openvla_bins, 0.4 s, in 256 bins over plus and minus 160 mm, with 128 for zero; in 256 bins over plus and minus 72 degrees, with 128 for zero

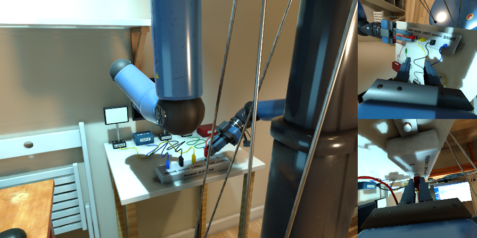R 112 115 885, -76 65 -11, 39 30 -87, 16. L -42 8 829, 57 67 48, -73 68 -8, 36. Base. Camera 1225, 0 -95 -33

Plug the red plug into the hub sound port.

128 138 131 128 128 128 0 128 128 128 128 128 128 97 128 128 128
